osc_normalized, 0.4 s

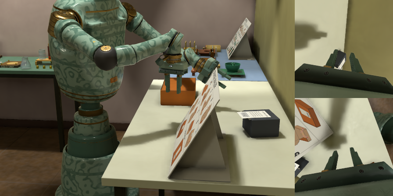R 514 -92 152, 0 0 -100, -100 0 0, 38. L 652 165 141, 88 3 -47, 47 2 88, 38. Base. Camera 1221 -1529 610, -48 83 -29, 87 50 -2

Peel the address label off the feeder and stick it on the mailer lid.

[0.000, 0.000, 0.000, 0.000, 0.000, 0.000, 0.30, 0.000, 0.000, 0.000, 0.000, 0.000, 0.000, 0.31, 0.220, -0.136, -0.145]
